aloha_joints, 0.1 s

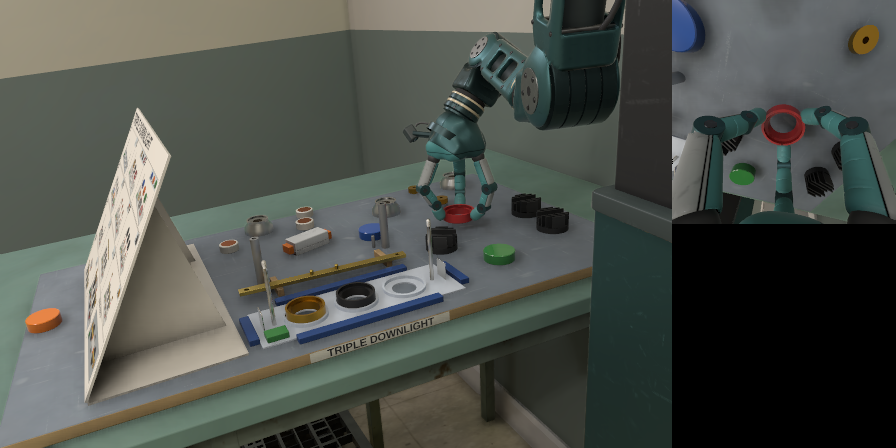R joints 14 4 95 41 -104 86, 394 -7 870, 0 0 -100, -3 -100 0, 47, tips 0 -32 152, 27 15 152, -27 16 152. Torso joints 800. Base. Camera -434 426 1219, 90 -24 -36, -30 -95 -11
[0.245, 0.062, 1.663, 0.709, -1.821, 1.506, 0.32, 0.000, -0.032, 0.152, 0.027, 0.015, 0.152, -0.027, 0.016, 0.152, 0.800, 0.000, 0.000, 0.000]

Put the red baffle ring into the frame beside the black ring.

[0.206, 0.026, 1.832, 0.728, -1.891, 1.576, 0.22, 0.000, -0.023, 0.149, 0.014, 0.007, 0.147, -0.014, 0.008, 0.147, 0.800, 0.000, 0.000, 0.000]
